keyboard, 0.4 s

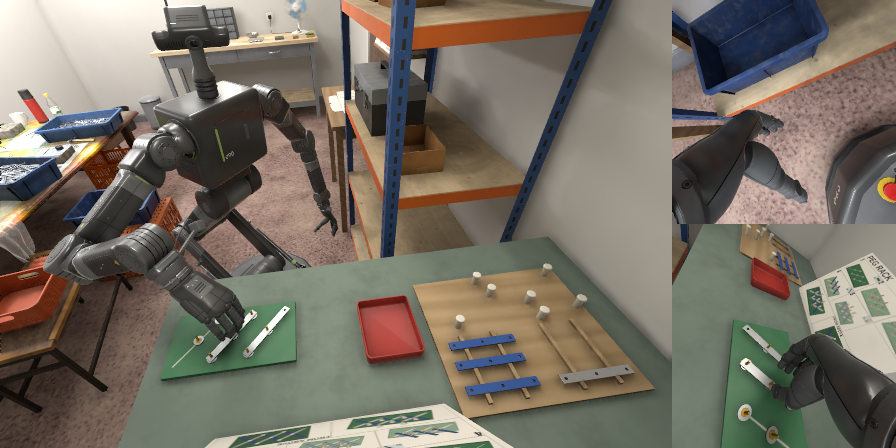R -266 560 363, 0 100 0, 92 0 -39, 25, tips 15 27 125, 21 67 126, 4 67 125, -12 67 122, -28 69 110. L -133 1125 1264, -47 84 -27, -81 -53 -24, 96, tips 15 12 123, 21 -106 124, 4 -106 125, -13 -107 122, -28 -104 102. Base. Camera 1472, -4 65 76, 100 6 0

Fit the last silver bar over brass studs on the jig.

R> a5 r1 s22 e7
